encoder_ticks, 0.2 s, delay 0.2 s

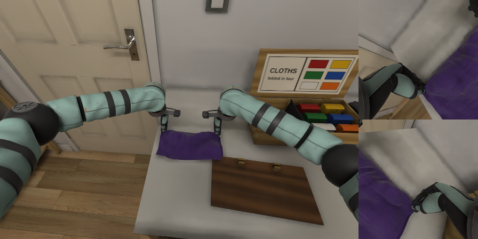R joints 69 33 -57 75 80 -94 80, 588 -100 41, -31 0 -95, 95 1 -31, 0, tips 15 39 104, 18 50 104, 4 39 106. L joints 80 40 -78 76 88 -78 80, 588 113 41, -31 0 -95, -95 2 31, 0, tips 12 -34 104, 18 -41 105, 4 -39 104. Torso joints 221. Base. Head 5 38. Camera 160 7 564, 68 7 -73, 9 -100 -1
2835,2420,1402,2899,2956,983,2955,0,15,39,104,18,50,104,4,39,106,2963,2499,1161,2914,3053,1164,2955,0,12,-34,104,18,-41,105,4,-39,104,221,0,0,2048,2105,2481

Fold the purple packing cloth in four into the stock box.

2858,2363,1410,2749,2976,1012,2859,0,16,64,91,17,37,99,4,29,100,2962,2429,1175,2757,3108,1162,2851,0,16,-58,91,16,-23,95,4,-31,100,221,0,0,2048,2105,2481
